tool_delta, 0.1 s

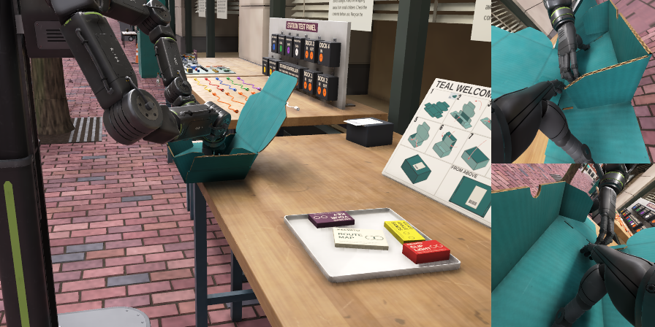R -98 439 1380, 1 100 2, -9 -2 100, 81, tips 13 -32 88, 17 110 90, 3 111 91, -11 111 87, -26 106 69. L -141 419 1534, 4 100 -4, -74 6 67, 81, tips 13 31 89, 18 -110 90, 3 -111 91, -11 -112 87, -26 -106 69. Base. Camera 1236, 0 29 96, 100 -1 0

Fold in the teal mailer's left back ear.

R500497509503501500500t500506504i500500500m499479508r500500500l500500500 L488544487500501512500t500500500i501500499m500500500r499500500l500500500 B500500500
